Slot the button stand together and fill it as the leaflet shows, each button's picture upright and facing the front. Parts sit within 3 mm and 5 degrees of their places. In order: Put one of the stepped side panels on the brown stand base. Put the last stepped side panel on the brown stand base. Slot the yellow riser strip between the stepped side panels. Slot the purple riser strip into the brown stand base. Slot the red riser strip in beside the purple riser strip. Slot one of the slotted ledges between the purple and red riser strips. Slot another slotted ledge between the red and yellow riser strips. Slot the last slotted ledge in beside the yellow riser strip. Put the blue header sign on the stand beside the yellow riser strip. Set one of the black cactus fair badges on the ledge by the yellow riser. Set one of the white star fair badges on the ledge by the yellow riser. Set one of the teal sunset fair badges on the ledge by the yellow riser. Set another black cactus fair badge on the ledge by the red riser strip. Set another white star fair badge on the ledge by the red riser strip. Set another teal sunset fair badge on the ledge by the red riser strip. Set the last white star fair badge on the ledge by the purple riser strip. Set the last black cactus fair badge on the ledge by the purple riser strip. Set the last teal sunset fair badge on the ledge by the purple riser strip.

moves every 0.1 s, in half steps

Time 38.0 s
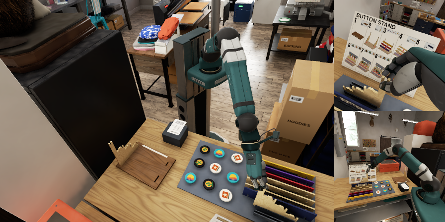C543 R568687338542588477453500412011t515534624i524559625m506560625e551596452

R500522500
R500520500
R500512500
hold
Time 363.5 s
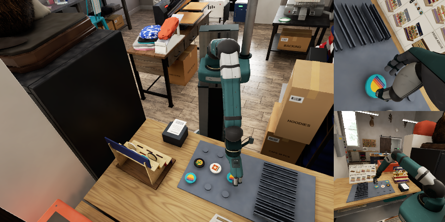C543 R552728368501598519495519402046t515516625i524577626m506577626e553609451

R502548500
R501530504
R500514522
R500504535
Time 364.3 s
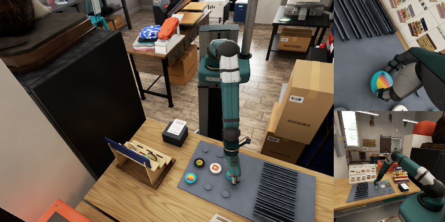C543 R552734373500599512495512401046t515516625i524577626m506577626e553610450

R497504504490500500500
R499504504
R501504504498500500500
hold
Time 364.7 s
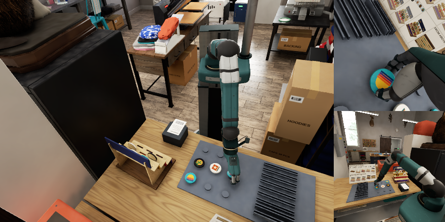C543 R552735373500600509495509401046t515516625i524577626m506577626e552609450

hold
hold
R500500502t500507500i500494500m500495500
R499500504
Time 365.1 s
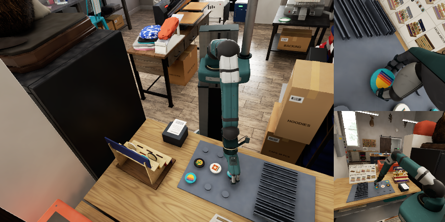C543 R552735374500600509495509400040t515519625i524574626m506575626e552609450

R499498508498500500500i500493500m500495500
R501498508496500499500t500505500i500493500m500495500
R501498506496500499500t500505500i500493500m500495500
R501496508496500501500t500505500i500493500m500499500
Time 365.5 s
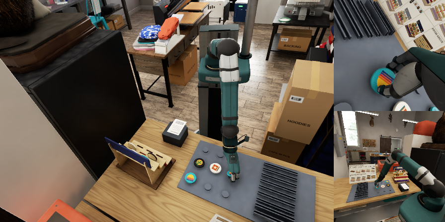C543 R552734375500600506495506400028t515525625i524566626m506571626e553608451

R500488512492500501500t500505499i500493499
R501476514490500500500t500503499i500498499m500496498
R501472514492500501500t500506498i500497498m500494498
R503476515t500507498i500497499m500493498
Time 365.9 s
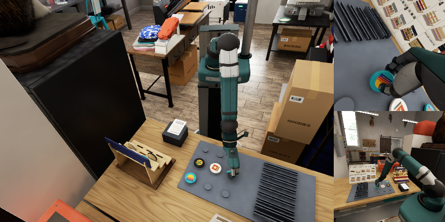C543 R552730378500600500495500400018t515531623i524561624m506567624e553603454

R503480517t500502501i500497501m500496501
R503484519t500500501m500497501
R501488516t500500501i500497500m500497501
R501494514t500503500i500494500m500495500
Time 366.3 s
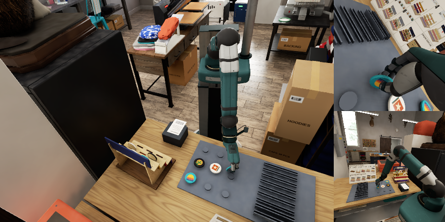C543 R553727382500600500495500400013t515532624i524557625m506563625e553599456

R500496510t500504500m500495500
Rt500504500i500495500m500495500
R500500502t500504500i500496499m500495500
Rt500499500i500498500m500495500
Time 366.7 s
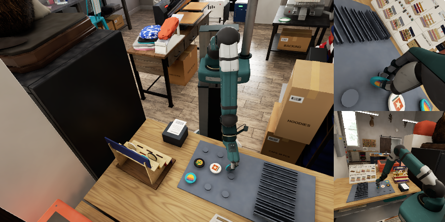C543 R553726383500600500495500400005t515535625i524553626m506557626e553598457

Rt500501500m500499500
Rt500506498i499497499m500499499
Rt501511497i498495498m500499498
Rt501512497i498495498m500497498
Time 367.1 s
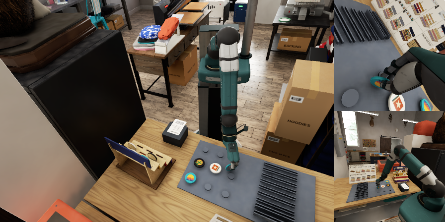C543 R553726383500600500495500400003t515536624i524552626m506557625e553598457

R498496498t501510497
R482478489502502500500t501508498i499494498
R463462479504506499500t501507498
R448468472506510499500i499494498
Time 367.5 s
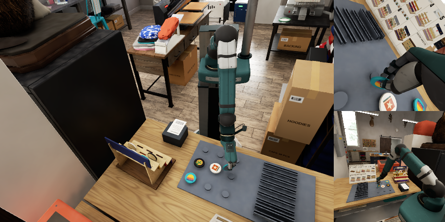C543 R548721380500600502492502400003t515537624i524552626m506557625e551596458

R443486469508510499500t501507498i499495498
R454508473506508499500
R469520482504506499500t501506498
R483526493m500497499
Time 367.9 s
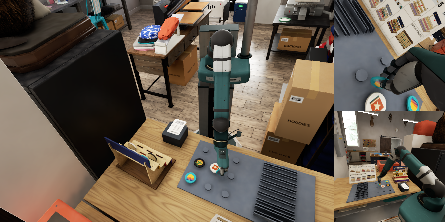C543 R539723375501600507486507401003t515536624i524552626m506557625e547600456

R492526499
R498524502
R498518500
R500518500
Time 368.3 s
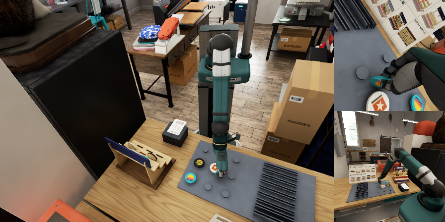C543 R539728375501600507486507401003t515536624i524552626m507556625e546604454

R498518500t502507498
R488514500500502500500
R477510502500504500500
R473508501500506500500
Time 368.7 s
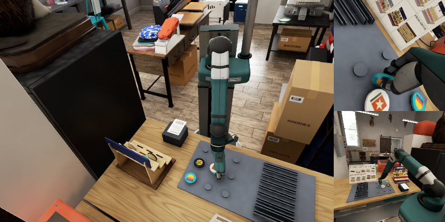C543 R536731375501600507484507402003t515536624i524552626m507556625e545606453

R472506499
R474506499500504500500
R476506500498504500500
R478508500498504500500
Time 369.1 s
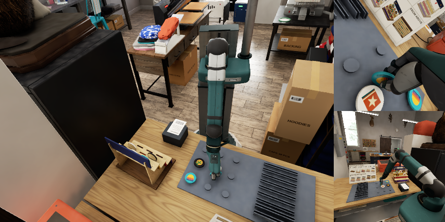C543 R530732375501600506481506402003t515536624i524552626m507556625e542607453

R477508502500504500500
R477508502500504500500
R482508501
R490504500500502500500
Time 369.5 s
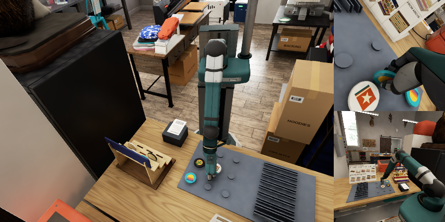C543 R526733375501600506478506403003t515536624i524552626m507556625e540609452

hold
hold
R498502500t502505499i499497499m500499500
Rt501502500i500499500
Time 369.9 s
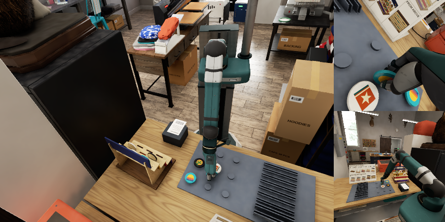C543 R526733375502600506478506403003t515536624i524552626m507556625e540609452

Rt500499500i500501500m500501500
Rt500497500i500503500m500503500
Rt500497500i500505500m500504500
Ri500503500
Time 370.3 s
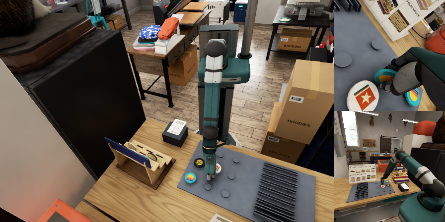C543 R526734375501600506478506403010t515533625i524556626m507560625e540609452

Rt500500499i500505500m500501500
Rt500501500
R500496500
R500486500
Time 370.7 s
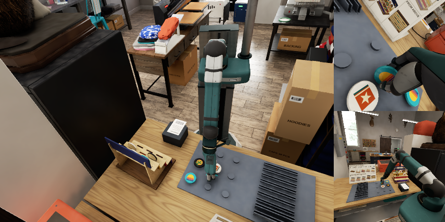C543 R526733375501600506478506403011t515534624i524560626m507560625e540609452

R502474500i499501500
R504468501
R504470501500498500500
R502482500
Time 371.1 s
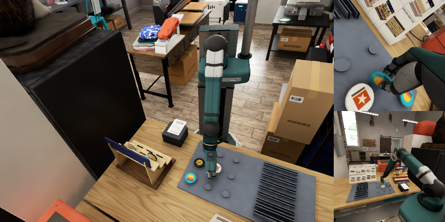C543 R527727375501600506478506403011t515534625i523560626m507560625e540604455

hold
hold
Rt500506500i500494500m500495500
hold
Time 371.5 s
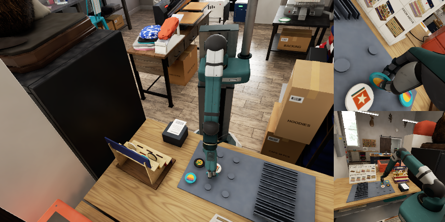C543 R527727375501600506478506403007t515536625i524558626m507558626e541604455

Ri500494500m500495500
Rt500501500m500497500
Rt500505498i500497499m499498499
R500500500t501510497i499496498m499497498
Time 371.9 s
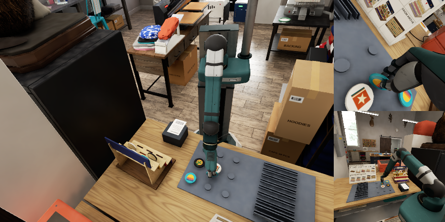C543 R527727375501600506478506403003t515537625i524555626m506556626e541604455

Rt501513495i499495497m499496497
Rm500495497
Ri499494498
Rt501511497m500494498
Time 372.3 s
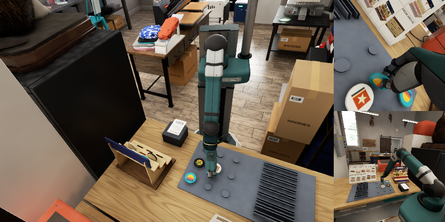C543 R527727375501600506478506403002t515539624i524555625m507556625e541604455

hold
R500498502498500500500
R502488511489500502500t501510497m499495498
R505482519479500504500t501509497i499495498
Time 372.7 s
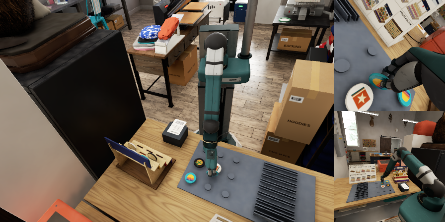C543 R527725376500600500478500402002t515538625i524555626m507556626e541602456

R505496515483500503500
R503516505t501508497m500496498
R500522500i499496499
R500516500
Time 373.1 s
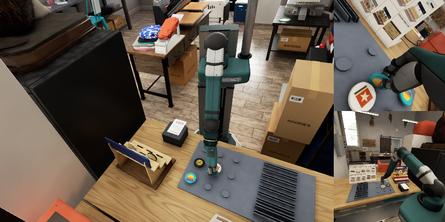C543 R527727377499600495478495403002t515538624i524555626m507556625e541602456

R502514502
R500518502
R490514500500502500500
R479510504500504500500
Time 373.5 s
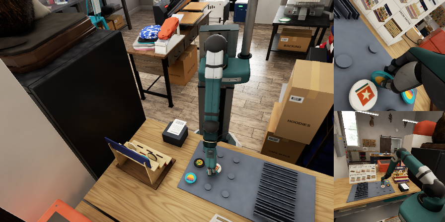C543 R526730377499600495477495403002t515538624i524555626m507556625e540604455

R475508505500504500500t502508498
R475508505500504500500
R477508504500504500500
R479508506500504500500
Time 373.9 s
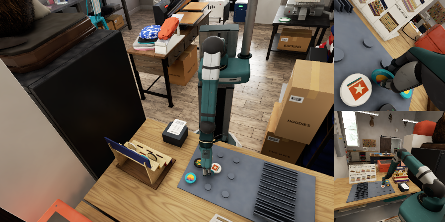C543 R521731378499600495474495404002t516538625i524555626m507556625e538605455

R479508506500504500500
R481510505500504500500
R481510505500504500500
R483508505
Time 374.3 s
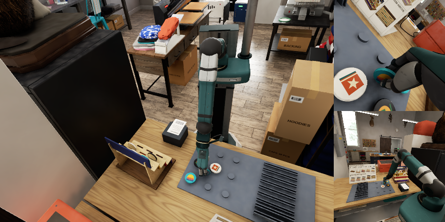C543 R517733380499600495471495404002t516538625i524555626m507556625e535607455

R485508503500502500500
R485508503500502500500
R489506502
hold
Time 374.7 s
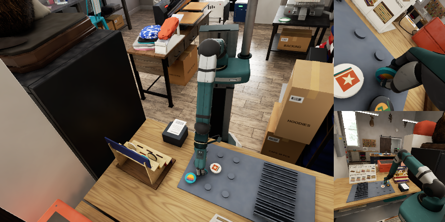C543 R515734380499600495470495405002t516538625i524555626m507556625e534608455

hold
Rt500506498i499497499m499497499
Rt500502500i500499500m500499500
Rt500499500i500501500m500501500
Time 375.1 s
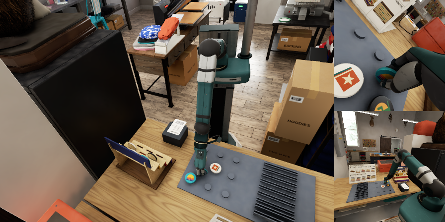C543 R515734380498600495470495405004t516537625i524556626m507556626e534608455

Rt500497500i500503500m500503500
R500502500t500496500i500505500m500505500
Ri500504500m500504500
Rt500498500i500503500m500502500
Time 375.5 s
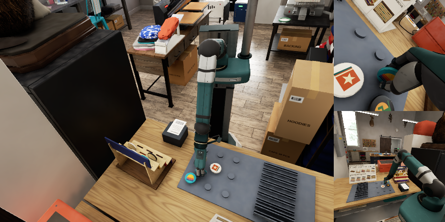C543 R515735380498600495470495405012t516534625i524560626m507561626e534608455

hold
R500498500
R500484500t499500500
R502470500i500499500
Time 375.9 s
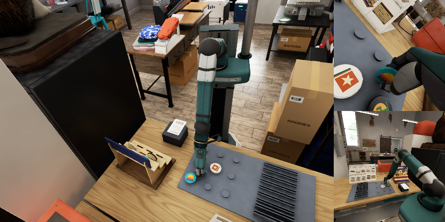C543 R515732380498600495470495405013t516533625i524561626m507561626e534607455

R502464500
R502466498
R502480498
hold
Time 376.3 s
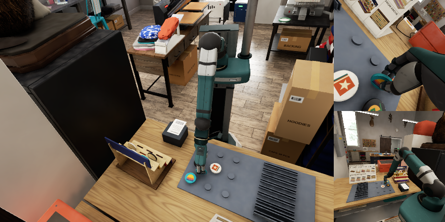C543 R515727380499600495470495405012t515533625i524560626m507561626e535602457

hold
hold
Rt500507500i500493500m500494500
hold
Rt500507499i499492499m500494499
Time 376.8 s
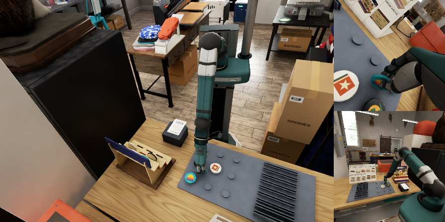C543 R515727380499600495470495405004t515537625i525556627m507557626e535602458

Rt500503499i499496499m500498499
Rt501508497i499496498m499497498
Rt501512496i499495498m499496498
Rt502515495i498494497m499494497
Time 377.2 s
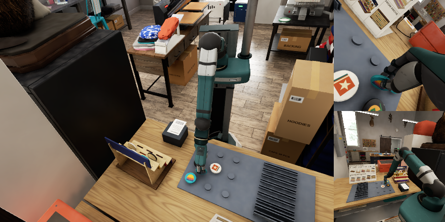C543 R515727380499600495470495405002t515538625i525554626m506556625e535602458

Rt502513496i498493498
hold
hold
R498492502
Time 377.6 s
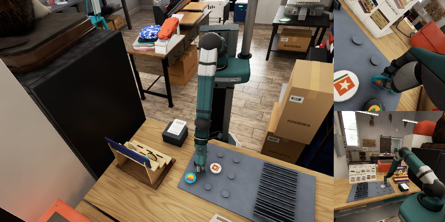C543 R515727380499600495470495405002t515538625i524554626m506556625e535602457

R493456505t502512496m500495498
R486422512500502500500t501511497i499494498
R458428531498508502500m500496498
R428454548495514505500t501510497i499495498
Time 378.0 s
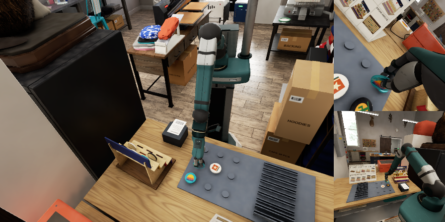C543 R511714383497600494468494406002t514538625i525554626m507556625e535593464

R415470555493516505500
R412472557493516505500
R414472557495516507500
R412472559495516507500t502509497
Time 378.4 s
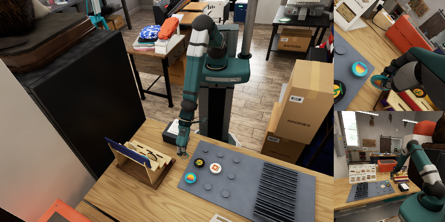C543 R492708395492599489457487411002t514538625i525554626m507556625e529587473

R410472559495518507500
R408472556497518508500
R406470548497516508500
R404470537497516508500
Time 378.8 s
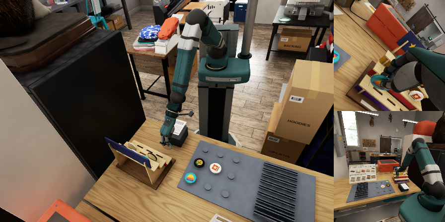C543 R473701407486598487446481418002t515538625i525554626m507556625e523583481

R399470518497514508500
R396474501497512508500
R401488486497510508500
R413506478497506506500
